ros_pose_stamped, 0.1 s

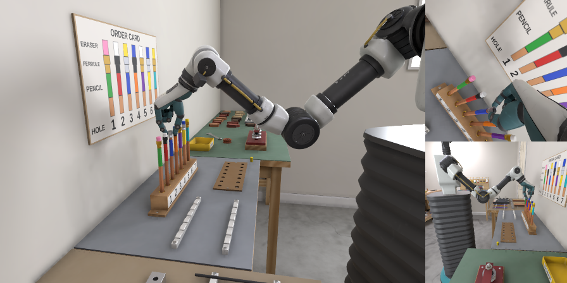R 575 -369 1081, -3 -21 -98, 99 -13 0, 3, tips 15 34 125, 16 59 126, 6 44 71, -10 40 63, -22 39 57. Base. Camera 612 414 1254, -20 -95 -26, -98 21 -1
pose: {position: {x: 0.5746, y: -0.3690, z: 1.0812}, orientation: {x: 0.748, y: 0.655, z: -0.079, w: 0.069}}
gripper: {position: 0.0027}
thumb: {thumb_x: 0.0155, thumb_y: 0.0337, thumb_z: 0.1246}
index: {index_x: 0.0160, index_y: 0.0593, index_z: 0.1260}
middle: {middle_x: 0.0064, middle_y: 0.0436, middle_z: 0.0711}
ring: {ring_x: -0.0103, ring_y: 0.0404, ring_z: 0.0631}
little: {little_x: -0.0216, little_y: 0.0391, little_z: 0.0574}
base: {forward: 0.0000, left: 0.0000, turn_left: 0.000}

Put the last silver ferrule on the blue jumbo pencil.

pose: {position: {x: 0.5749, y: -0.3690, z: 1.0773}, orientation: {x: 0.748, y: 0.655, z: -0.079, w: 0.069}}
gripper: {position: 0.0003}
thumb: {thumb_x: 0.0158, thumb_y: 0.0379, thumb_z: 0.1236}
index: {index_x: 0.0166, index_y: 0.0549, index_z: 0.1248}
middle: {middle_x: 0.0064, middle_y: 0.0435, middle_z: 0.0715}
ring: {ring_x: -0.0104, ring_y: 0.0405, ring_z: 0.0636}
little: {little_x: -0.0213, little_y: 0.0391, little_z: 0.0579}
